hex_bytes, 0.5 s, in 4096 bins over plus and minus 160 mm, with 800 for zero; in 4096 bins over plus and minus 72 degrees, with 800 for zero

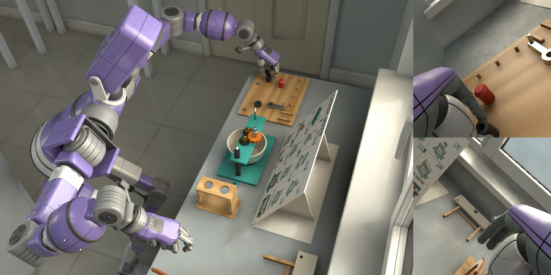R -180 1034 560, 0 100 0, 99 0 -11, 69, tips 15 5 124, 24 89 126, 6 89 126, -10 40 66. L 154 1249 1427, 0 100 0, -92 0 38, 10, tips 15 -29 124, 15 -65 125, 6 -43 74, -10 -40 66. Base. Camera 1287, -6 75 66, 100 8 0

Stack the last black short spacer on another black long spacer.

800800800800800800478800800800800800800800800800800800800800800800800800800FFF80F7A17EA80D8677EC800800800800800800800800800
